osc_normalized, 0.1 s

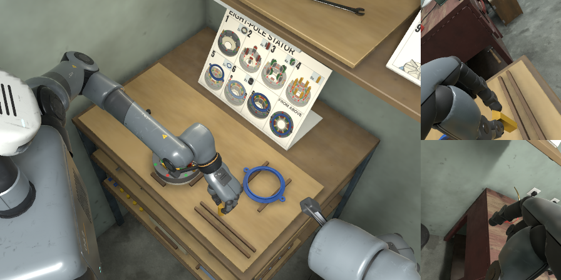R 554 -244 494, 0 0 -100, 100 0 0, 71, tips 17 -13 122, 29 105 124, 6 44 75, -13 40 67. L 436 118 111, 0 0 -100, -51 86 0, 2, tips 15 -32 123, 24 -57 125, 6 -44 67, -13 -40 59. Base. Camera 241 -392 1200, 17 55 -82, 95 -31 -1

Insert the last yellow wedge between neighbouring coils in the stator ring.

[0.000, 0.000, 0.000, 0.000, 0.000, 0.000, -0.48, 0.000, 0.000, 0.000, 0.000, 0.000, 0.000, 0.000, 0.000, 0.000, 0.000, 0.000, 0.000, -0.024, 0.114, 0.031, -0.005, 0.010, -0.208, 1.00, 0.000, 0.000, 0.000, 0.000, 0.000, 0.000, 0.000, 0.000, -0.012, 0.000, -0.006, -0.005, 0.000, 0.000, 0.000]
